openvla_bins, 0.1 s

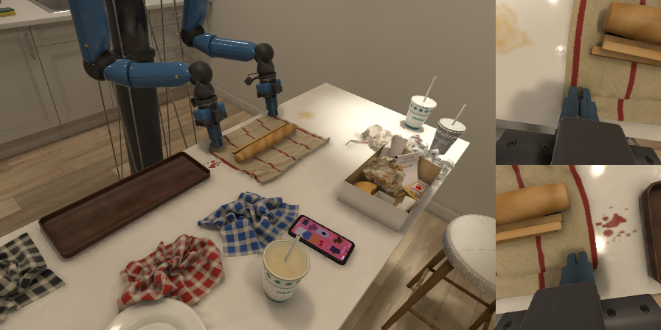R -100 -73 1048, 19 90 40, -68 42 -60, 3. L 99 -204 1255, 19 90 39, -68 40 -61, 6. Base. Camera 1560, 9 -77 -63

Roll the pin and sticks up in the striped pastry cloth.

128 128 128 128 128 128 9 128 128 128 128 128 128 16 128 128 128
